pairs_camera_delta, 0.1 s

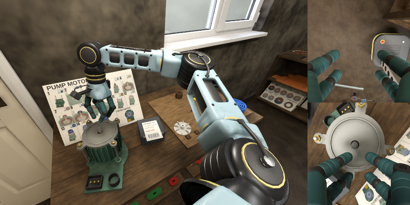R -198 46 505, -8 87 48, -88 -28 38, 18, tips 18 -17 131, 19 18 131, -19 18 131, -19 -17 131. L -451 402 23, 0 79 61, 65 -46 60, 56, tips 19 36 131, 19 -36 131, -19 -37 131, -19 36 131. Base. Head -49 37. Camera 575, 0 -79 -61

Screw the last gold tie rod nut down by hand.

R: position x=-10 y=+8 z=-11 rotation rx=+0.0 ry=-27.3 rz=-20.3 index index_x=+0 index_y=+0 index_z=+0 middle middle_x=+0 middle_y=+0 middle_z=+0 ring ring_x=+0 ring_y=+0 ring_z=+0 | L: position x=+0 y=+0 z=+0 grip=-1 thumb thumb_x=+0 thumb_y=+0 thumb_z=+0 index index_x=+0 index_y=+0 index_z=+0 middle middle_x=+0 middle_y=+0 middle_z=+0 ring ring_x=+0 ring_y=+0 ring_z=+0 | base forward=+0 left=+0 turn_left=+0.0 | head pan=+0.1 tilt=+0.0
